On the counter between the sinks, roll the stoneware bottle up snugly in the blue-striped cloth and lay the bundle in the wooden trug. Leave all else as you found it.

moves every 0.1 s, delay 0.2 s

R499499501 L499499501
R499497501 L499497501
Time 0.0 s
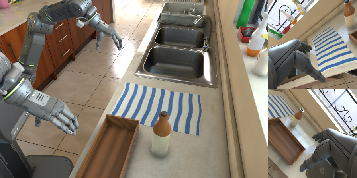C539 R448604341500600500600500495080t513490603i518589604m503590605r489590602l476588586e361598330 L471609456500600500400500505081t513510603i518411604m503410605r489410602l476412586e387595491

R499490501e501491500 L499491501e501491500
R499481501e501482500 L499482500e501482500
R498473501e501474501 L498473500e501475499
R498468500e503473503 L498468501e502475497
R498469500e503474502 L498470501e502475497
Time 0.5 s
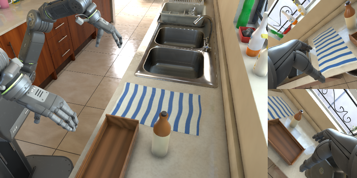C539 R448600341500600500600500495080t513490603i518589604m503590605r489590602l476588586e361595330 L471605456500600500400500505081t513510603i518411604m503410605r489410602l476412586e387592491

R499472501e502475501 L499473501e502475498
R499475501e501475500 L499475500e501475500
R499479501e499475498 L499478500e500475502
R499486501e498482497 L499486501e500481503
hold
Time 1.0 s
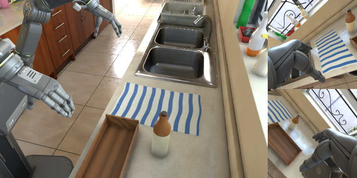C539 R448588341500600500600500495080t513490603i518589604m503590605r489590602l476588586e362583330 L470592456500600500400500505081t513510603i518411604m503410605r489410602l476412586e387581490

hold
hold
hold
hold
hold
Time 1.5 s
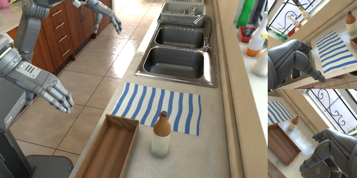C539 R448585341500600500600500495080t513490603i518589604m503590605r489590602l476588586e361579330 L471590456500600500400500505081t513510603i518411604m503410605r489410602l476412586e387576491

B501503500
B505509499
R499499502 B509516497
B513524496
B517532496
B521539495
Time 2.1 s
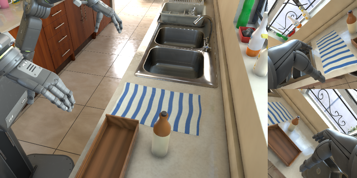C539 R449585343500600500600500494080t513490603i518589604m503590605r489590602l476588586e363579333 L472589458500600500400500505081t513510603i518411604m503410605r489410602l476412586e390576495

B525545493
B527550492
B529553492
B531556492
L498499501 B533559492
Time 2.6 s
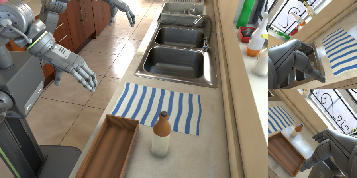C539 R461585363500600500600500492080t513490603i518589604m503590605r489590602l476588586e374579354 L487590477500600500400500508081t513510603i518411604m503410605r489410602l476412586e404576515

B533561492
B533561491
B532560491
B531558492
B530554492
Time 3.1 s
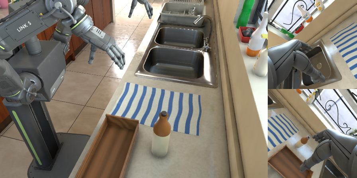C539 R479585390500600500599500489080t513490603i518589604m503590605r489590602l476588586e391579384 L508590503500600500401500511081t513510603i518411604m503410605r489410602l476412586e427576543

B528550492
B525546493
B522540495
B518533496
B514526496
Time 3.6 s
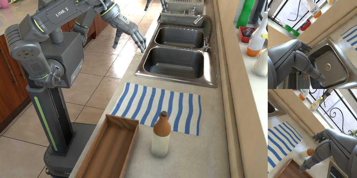C539 R495585414500600500599500486080t513490603i518589604m503590605r489590602l476588586e407579410 L528590526500600500401500514081t513510603i518411604m503410605r489410602l476412586e448576569

B510519497
B506512498
hold
hold
hold
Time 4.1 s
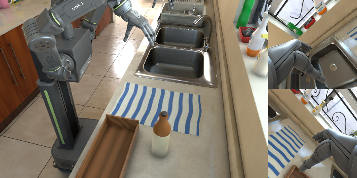C539 R503585425500600500599500485080t513490603i518589604m503590605r489590602l476588586e415579421 L537590537500600500401500515081t513510603i518411604m503410605r489410602l476412586e457576580

hold
hold
hold
hold
hold
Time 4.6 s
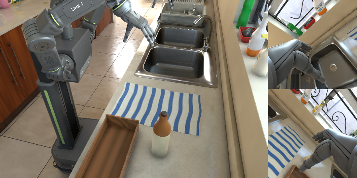C539 R503585424500600500599500485080t513490603i518589604m503590605r489590602l476588586e415579422 L537590536500600500401500515081t513510603i518411604m503410605r489410602l476412586e457576580

R497504495502502498500
R497510489504505496500
R495518480507509493500
R494523474510512491500
R492526470512514489500
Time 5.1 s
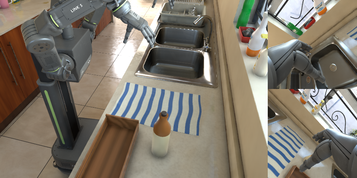C539 R502587423502600502598499482080t513490603i518589604m503590605r489590602l476588586e413580420 L537590536500600500401500515081t513510603i518411604m503410605r489410602l476412586e457576580

R492528468512514489500
R492529469512514489500
R493529469512514489500
R493529469512515489500
R493529469512515489500
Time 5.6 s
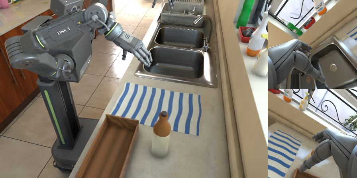C539 R500598410519597517592488462080t513490603i518589604m503590605r489590602l476588586e402590408 L537590536500600500401500515081t513510603i518411604m503410605r489410602l476412586e457576580

R492529470512515489500e478532481
R492529470512514489500e479533483
R492529470512514489500
R493530470512514489500
R494530471512515489500
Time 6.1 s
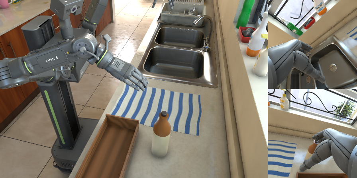C539 R498611396541587528578483440080t513490603i518589604m503590605r489590602l476588586e391605398 L537590536500600500401500515081t513510603i518411604m503410605r489410602l476412586e457576580

R493530471511515489500
R493529471511515490500
R492530471512514490500
R493530472512514490500
R495530474512515489500
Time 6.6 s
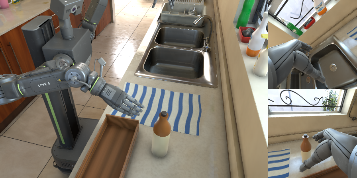C539 R496624382562572531559484421080t513490603i518589604m503590605r489590602l476588586e383618394 L537590536500600500401500515081t513510603i518411604m503410605r489410602l476412586e457576580

R499530478512516489500
R502529484512515489500
R507527492511514490500
R511524499511513491500
R512518503508511492500
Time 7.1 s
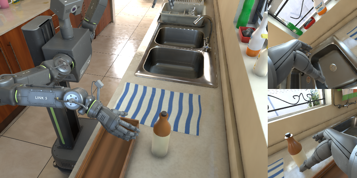C539 R496637371579555527538492408080t513490603i518589604m503590605r489590602l476588586e378619395 L537590536500600500401500515081t513510603i518411604m503410605r489410602l476412586e458576580

R509512504506508494500
R505506503
hold
hold
hold
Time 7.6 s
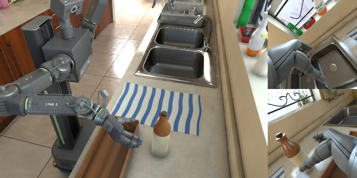C539 R500645370588543521524500403080t513490603i518589604m503590605r489590602l476588586e381628392 L537590536500600500401500515081t513510603i518411604m503410605r489410602l476412586e457576580

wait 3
R498498502
R498497503
hold
hold
R499499501
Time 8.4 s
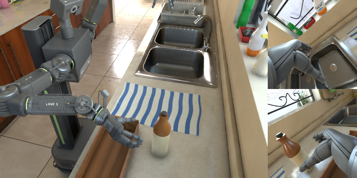C539 R500645371588543521523500403080t513490603i518589604m503590605r489590602l476588586e381628392 L537590536500600500401500515081t513510603i518411604m503410605r489410602l476412586e457576580

hold
R501500501
R509506502500500499500
R520515504
R532523506
R541528507
R543527508
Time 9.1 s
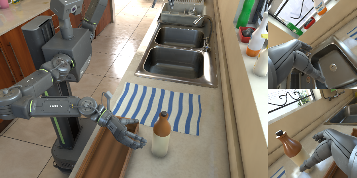C539 R505648371588542521523500403080t513490603i518589604m503590605r489590602l476588586e384630390 L537590536500600500401500515081t513510603i518411604m503410605r489410602l476412586e457576580

R541523510
R535518510
R528513509
R517507506
hold
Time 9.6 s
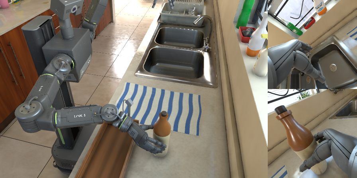C539 R523659375588542521524500403080t513490603i518589604m503590605r489590602l476588586e402644386 L537590536500600500401500515081t513510603i518411604m503410605r489410602l476412586e457576580

hold
R499499501
hold
Rt500502501i500498501m500497500r500497500l500498501
Rt500508501i500492501m500492500r500492500l500494503
Rt500511501i500488501m500488500r500488500l500492504
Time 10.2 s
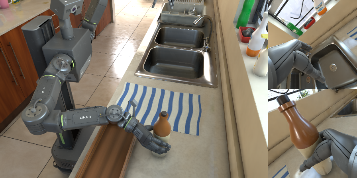C539 R526661375588542521523500403080t513490603i518589604m503590605r489590602l476588586e407647387 L537590536500600500401500515081t513510603i518411604m503410605r489410602l476412586e457576580

Rt500512500i500488500m500488500r500488500
Rt500512500i500489500m500488500r500489500l501494503
Rt500511500i500495500m500497500r500494500l501494502
Rt501528497i500487500m500493499l500492502
Rt503543490i499480498m500489499r500494500
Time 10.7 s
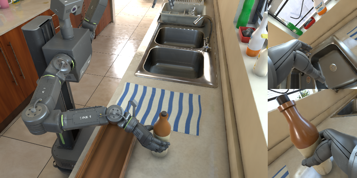C539 R526661375588542521523500403059t513503604i518574605m503576605r490576602l476580590e407647387 L537590536500600500401500515081t513510603i518411604m503410605r489410602l476412586e457576580

R499497501t503542489i499479497m500488498
R499486501498498502500t503540490m500486498l500498500
R499475502495496505500t502534492i500483498m500488498
R500469508491494509500t502528495i501486499m501490499r501495500l501497500
R499471517488492512500t501521498i501490500m501493500r501497500
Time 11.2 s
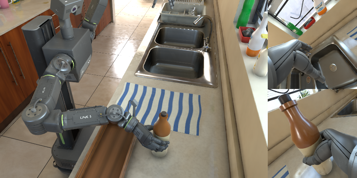C539 R526660375588543521524500403053t513507604i517571605m503574605r489575602l476573592e407647387 L537590536500600500401500515081t513510603i518411604m503410605r489410602l476412586e457576580

R500479524486490514500t500515499i501493500m501494499r501498500
R500486528485489515500t500511499i500495500m500495499
R501493529485489515500t501510500i500496500
R501496530485489515500t502515499i500494500r500497500
R501497530486490515500t503518499i500493500m500495500r500497500
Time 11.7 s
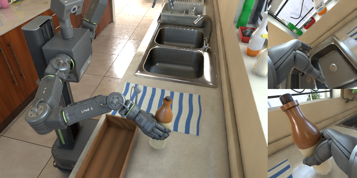C539 R526651382576561522536489408054t512505604i517571605m503574605r489575602l476572591e411647387 L537590536500600500401500515081t513510603i518411604m503410605r489410602l476412586e457576580

R502497531486489515500t503520499
R502497532486489515500r500497500
R502497532485489515500t503519499
R502497531485490515500t502518499
R502498531485490515500e527492507
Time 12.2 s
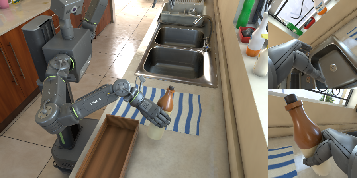C539 R527652395556581518555480419054t512505604i517571605m503573605r489574602l477571591e420648388 L537590536500600500401500515081t513510603i518411604m503410605r489410602l476412586e457576580

R502500532486490515500e525484507
R502501532486489515500e521473507 Le502500499
R501502531486489515500e518464508
R501504531485489515500e518459510
R501506529485490515500e518460512
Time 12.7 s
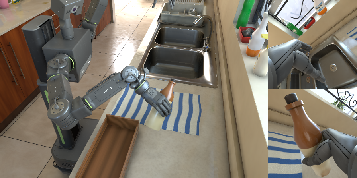C539 R528653408533594505571478433054t513505604i517571605m503573605r489574602l477571591e431643391 L537590536500600500401500515081t513510603i518411604m503410605r489410602l476412586e457576580

R501507529485490515500e521461516
R501510529486490515500e522466518
R502512530486490515500e524469521
R502514530486490515500t499519498m500495499l501499500e526471524
R502515530485489515500e526472527
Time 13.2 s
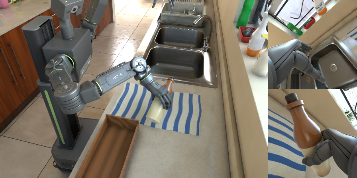C539 R529658420511598487585484451054t514505604i517571605m503573606r489574602l477571592e439627396 L537590536500600500401500515081t513510603i518411604m503410605r489410602l476412586e457576580

R501515528486490514500e525475528
R501514526487491513500e524478529
R500511521490493510500e520484525
R500507516493495507500t498517499e515489519
R499503509496497504500e509494511
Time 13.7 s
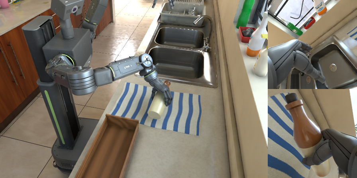C539 R529666431493594466594495467054t514506604i517571605m503573605r489574602l477571591e450615407 L537590536500600500401500515081t513510603i518411604m503410605r489410602l476412586e457576580

Re505497506
Ri500493500
Rt497518498l500499500
Rt497519498
R499497502i500492500
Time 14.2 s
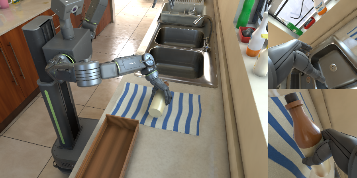C539 R530669435488591460596500472054t514505604i517571605m503573605r489574602l477571591e454612412 L537590536500600500401500515081t513510603i518411604m503410605r489410602l476412586e457576580

R498503505498498500500e503496506
R497509509497496501500t498518499i500493500e505492510
R496513511496495501500e506489514
R496512511496495502500e507489515
R496507508497497501500e505492511
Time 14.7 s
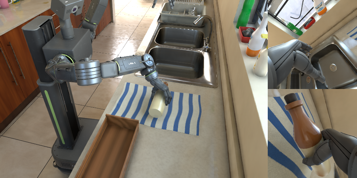C539 R529671436489590458596499474054t513506604i518571605m503573605r489574602l477571591e454611414 L537590536500600500401500515081t513510603i518411604m503410605r489410602l476412586e457576580

Rt498521498i500491500m500494499l500498501e503496506
Rt498522498
Rr501497500
Rl501500500
R499499500t498516499i500493500m500495499l501500500
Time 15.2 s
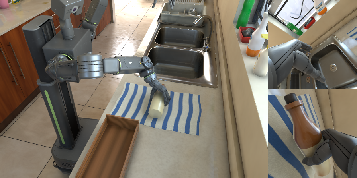C539 R528675439489588454598500478054t513506604i518571605m503573605r489574602l477571592e456608417 L537590536500600500401500515081t513510603i518411604m503410605r489410602l476412586e457576580

Rt499505500i500498500m500498500r500499500l500499500
Rt500499500i500501500m500501500r499500500l499500500
Rt500499500r499502500l499501500
Rt499499500i500502500m500502500r499503500l500501500
Rt499500500i500501500m500502500r500503500l500503500
Rt499497500i500506500m500505500r500506500l500507498
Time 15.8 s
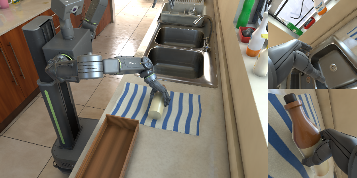C539 R529675438490588454597500478060t514502604i518574605m503575605r489575602l477571592e456608417 L537590536500600500401500515081t513510603i518411604m503410605r489410602l476412586e457576580

R499499501t499491499i499509500m500511499r500509500l500512496
Rt499490500i499511500m500508500r500507500
Rt499495500i500506500
Ri500501500
Rt500502501
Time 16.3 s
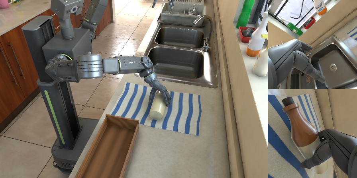C539 R529675439490588454597500478077t513494604i518584605m503584605r489584602l477583588e456608417 L537590536500600500401500515081t513510603i518411604m503410605r489410602l476412586e457576580

R499498500i500498500
R499492500
R499484500
R499476501
R499472501e494488503
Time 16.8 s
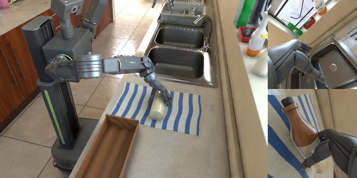C539 R529674439489588454597500478078t512494605i518584605m503585605r489585602l477584588e456608417 L537590536500600500401500515081t513510603i518411604m503410605r489410602l476412586e457576580

R499473501e494487504
R499478501e495487505
R499487500e497491504
R499494500
hold
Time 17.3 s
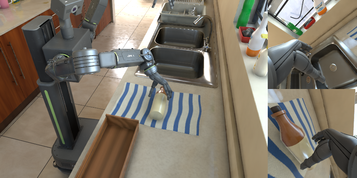C539 R528663439490588454597500478078t512494605i518584605m503585605r489585602l477584588e453603418 L537590536500600500401500515081t513510603i518411604m503410605r489410602l476412586e457576580

hold
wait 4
R499500499
hold
hold
hold
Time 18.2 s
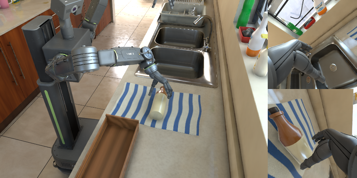C539 R528662438489588454597500478078t512494605i518584605m503585605r489585602l477584588e452602418 L537590536500600500401500515081t513510603i518411604m503410605r489410602l476412586e457576580

R494494502501498500500t500502500i500497500m500498500r500498500l500498501 L493509494500501500500t500498501i500502501m500503500r500503500l500502501e502503506
R489488503503497500500t500508500i500491500m500492500r500492500l500493503 L486519486500503500500t500492501i500508501m500508500r500508500l500506503e500504513
R481482504505495500500t500511500i500487500m500489500r500488500l500490504 L478531478500505500500t500489501i500512501m500512500r500512500l500508504e501505519
R475480504507494500500t500510500i500488500m500488500r500489500l500491503 L472539471500506500500t500488500i500512500m500512500r500512500e500505518
R469484503509493500500t500510500i500488500m500488500r500489500l500491501 L469545467500507500500t500488500i500511500m500512500r500512500l501506503e503507516
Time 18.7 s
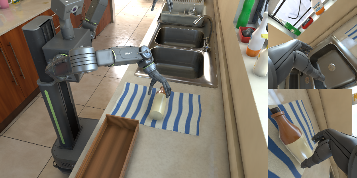C539 R526660439491589456598501480068t513499605i518578605m503581605r489580602l477580590e451601417 L534594533500600500401500517077t513506604i518416606m503415605r490415602l476416588e457576582

R466491499511492501500t500511500i500489500m500488500r500488500l500488500 L468547465500508500500t500488500i500511500m500512500r500512500l501509502e508509513
R465499496512491501500t500510500i500495500m500489500r500490500l500490500 L468547465499508500500t500486500i500512500m500512500r500512500l500513502e511509509
R465505494512491501500t500509500i500495500m500494500r500495500l500495500 L468547465499508500500t500496500i500504500m500505500r500505500l500509501e514509504
R464509493512491501500t500503500m500496500r500497500l500498500 L468548466499508501500t501488498i500505499m500502499r500505500l500507500e515509499
R464510492513491501500t500500499i500499500m500499500 L468548466500508501500t500501500i500502500m500502500r500502500l500501500
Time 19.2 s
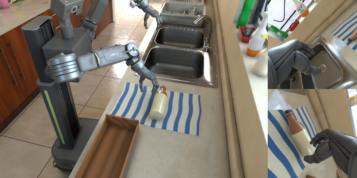C539 R513656439495595469600503492036t512514605i517563605m503563606r489563602l477564592e437603406 L521614518500600500404500528040t513487605i518434605m503434605r490434602l477430592e458579589

R464510492513491501500t501506498i500496499m500497499 L468548466500507500500t500497500i500505500m500505500r500504500l500504500
R464510492512491501500t500502500i500499500m500500499 L467547465500507500500t499500501r500503500l500503500
R464511492512490501500i500500501 L467547466499508500500t500489498i500505499m500502499
R465510492512490501500i500502501 L468547466499508501500t502473492i500513497m500505498e507498470
R465510492512491501500i500501500m500500501 L469548466499508501500t500501500i500499500m500501500e506498464
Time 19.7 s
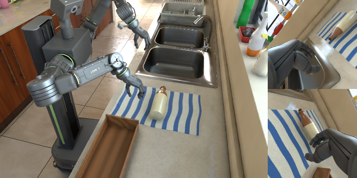C539 R497661436498599486600503507028t513519604i517559605m503560605r489561602l477563592e419617392 L507636502501600501408500538032t513483604i518439605m503439605r490438602l477436592e463580585

R465511493512491501500 L470548466500508501500m500500501e513504462
R465514493512491501500 L474545467500508500500t499515504i500493502e519512464
R468517493511491501500e462548501 L479542468499508500500e519514464
R475523495508493501500 L484539471499508500500
R483527497505496501500 L489538475499507500500e519519469
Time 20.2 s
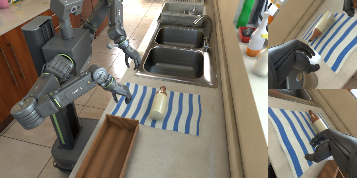C539 R482666433498600505598501522030t513518605i517561605m503560606r489561602l477563592e401639387 L494657487500600501413500550029t513481604i518440605m503440605r490439602l477437592e467581570

R491526499 L493540483499505500500e524525475
R497523500 L496542491e528531482
R499518501 L498536497e526530489
R499513502500500500500 L498527500e519524493
Re497498500 L499514501
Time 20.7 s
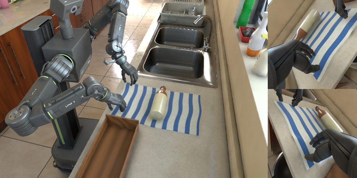C539 R477677432497599511596500527030t513518605i517561605m503560606r489561602l477563592e391651388 L491675478500600500417500556030t513482605i518440606m503440605r490439602l477437592e477590557

R499502501 L499506501
Rm500501500
hold
hold
R501502501t500504500i500497500m500498501r500497500l500497500 L501502500t500497500i500504500m500503500r500503500l500502500
